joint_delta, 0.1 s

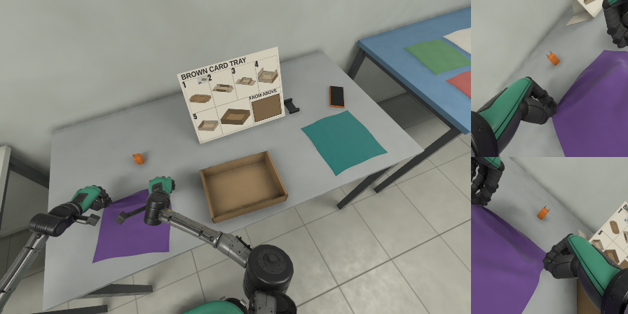R joints 51 35 -66 86 20 -57 58, 601 -139 848, 12 0 -99, 99 -1 12, 0, tips 14 44 124, 21 52 126, 4 48 125, -12 50 122, -27 52 109. L joints 52 17 -53 63 36 -45 15, 650 63 845, 11 -5 -99, -92 38 -12, 0, tips 15 -38 124, 21 -50 126, 5 -49 126, -13 -47 121, -28 -49 109. Torso joints 313. Base. Camera 220 -313 1601, 49 -15 -86, -35 -94 -4

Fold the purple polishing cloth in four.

R500504503511496495503501t503523489i499486494m500496497r500501500l500501500 L496508503520493497508500t507457474i497525487m500514492r500501500l500499500 B500500500
